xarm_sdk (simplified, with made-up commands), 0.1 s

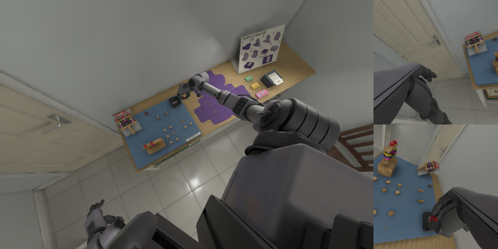R 454 -453 1005, 0 0 -100, 86 50 0, 10, tips 15 34 124, 22 60 124, 5 59 125, -12 43 56, -28 40 51. L 390 290 1165, 0 0 -100, -100 0 0, 96, tips 15 12 123, 26 -105 124, 5 -106 125, -16 -106 122, -40 -102 103. Base. Camera 187 -45 1861, 16 -27 -95, -86 -51 0
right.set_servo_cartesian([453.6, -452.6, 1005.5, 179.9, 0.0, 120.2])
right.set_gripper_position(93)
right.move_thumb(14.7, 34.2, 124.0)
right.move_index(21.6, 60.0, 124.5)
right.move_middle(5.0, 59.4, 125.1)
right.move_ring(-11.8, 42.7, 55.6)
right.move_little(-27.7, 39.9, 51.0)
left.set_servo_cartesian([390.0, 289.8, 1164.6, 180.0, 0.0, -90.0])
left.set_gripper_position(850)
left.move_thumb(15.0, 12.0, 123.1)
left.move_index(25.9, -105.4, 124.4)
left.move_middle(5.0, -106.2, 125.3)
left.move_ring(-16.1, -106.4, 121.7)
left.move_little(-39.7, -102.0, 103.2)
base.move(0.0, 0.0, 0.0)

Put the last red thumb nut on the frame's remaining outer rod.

right.set_servo_cartesian([453.6, -452.7, 1005.9, 179.9, 0.1, 120.2])
right.set_gripper_position(0)
right.move_thumb(15.8, 45.3, 120.8)
right.move_index(21.6, 55.4, 123.0)
right.move_middle(5.0, 53.6, 122.4)
right.move_ring(-11.6, 42.2, 56.1)
right.move_little(-27.3, 39.5, 51.0)
left.set_servo_cartesian([390.0, 289.9, 1165.1, 180.0, 0.0, -90.0])
base.move(2.6, 7.2, 0.0)
